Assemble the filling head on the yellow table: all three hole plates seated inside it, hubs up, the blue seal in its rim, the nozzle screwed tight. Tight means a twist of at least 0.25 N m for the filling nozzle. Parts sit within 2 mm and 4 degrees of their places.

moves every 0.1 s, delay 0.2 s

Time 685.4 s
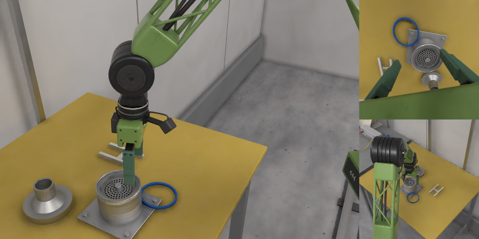C534 R472644412495600497492497400098e557499421

R521507510500483503500
R519510510501483503500
R514517507501485502500
R508523504500488501500
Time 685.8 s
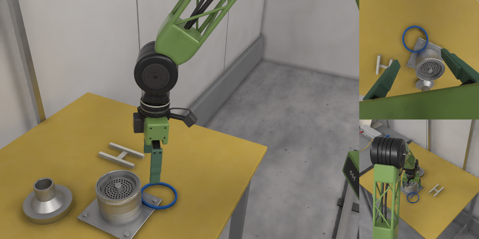C534 R482646416492600495519497402104e562496424

R503528502500493501500
R501529501
R500525500
R500519500
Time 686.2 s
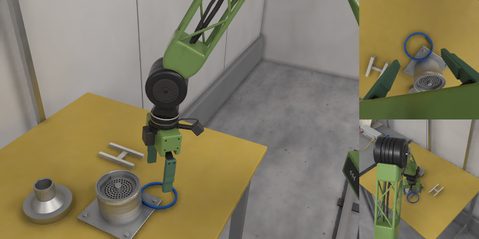C534 R486657419490599494537498407104e558498425

R500512499
R500508499
R500505500
R501503500
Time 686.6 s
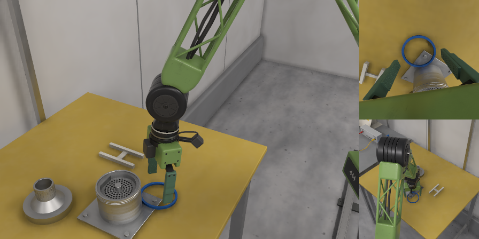C534 R486665419490599494537498407104e552503425

R500501500
R500500500
hold
hold
R499506500500500499500
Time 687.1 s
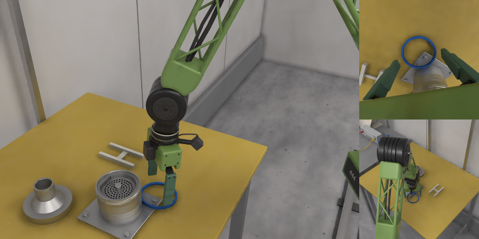C534 R486666419490599494537498407104e551504425

R498512500
R498514500500500499500
R500511500
R499507500
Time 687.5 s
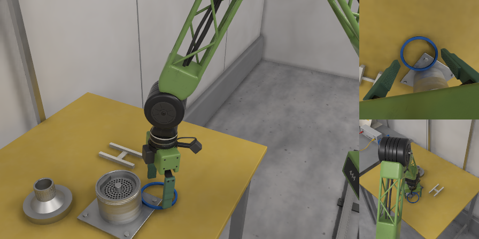C534 R485670419491599494537498407104e548505425

R499504499
hold
hold
hold
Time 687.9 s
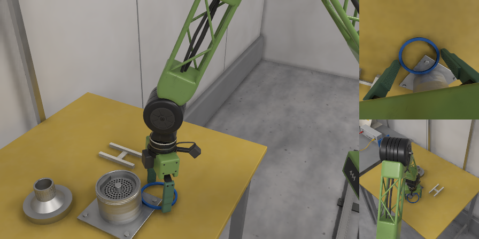C534 R485672418491599494537498407104e545508425

R500500500500500500487
hold
hold
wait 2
R500500500500500500494
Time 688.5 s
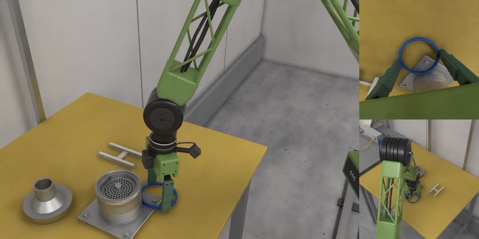C534 R485672418491599494537498407095e545508425

R501496501
R502490501
R504480502500496500500
R506470503501490499500
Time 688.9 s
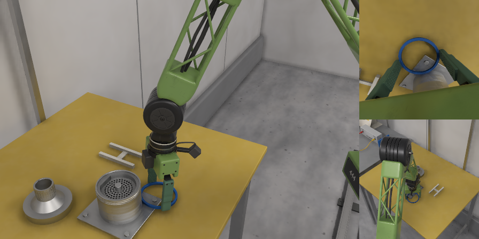C534 R485672418492599494537498407095e546507425

R508464504502485499500
R507462504503483499500
R502463501503482499500
R494465497502482499500
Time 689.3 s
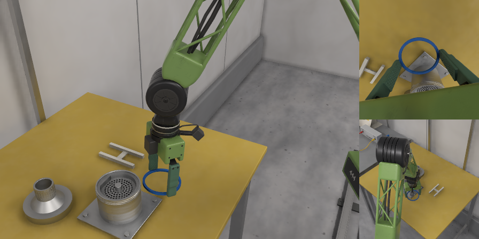C534 R487662420493600495546499411095e556500426

R484473492502483498500
R474483487502483498500
R467493484502482499500
R465500483501482499500
